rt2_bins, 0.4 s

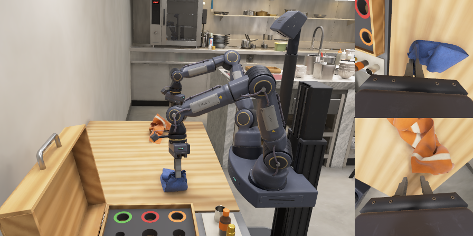R 442 -350 952, 2 -3 -100, 71 -71 3, 34. L 466 276 924, -3 25 -97, 14 -96 -25, 4. Base. Camera 555 1242 1485, -8 -94 -33, -100 7 3

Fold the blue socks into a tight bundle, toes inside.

0 128 128 128 128 128 128 176 135 83 126 180 135 129 255 128 128 128
